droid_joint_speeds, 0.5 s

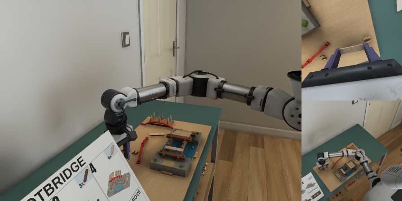R joints 23 93 -89 84 -87 91 -107, 787 192 57, 0 0 -100, 21 98 0, 67. Torso joints 569. Base. Camera 416 765 529, 37 -86 -35, -92 -39 -3

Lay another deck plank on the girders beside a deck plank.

[0.31, 0.04, 0.07, 0.42, 0.05, 0.03, 0.83, 0.44, 0.003, 0.000, 0.000, 0.000]
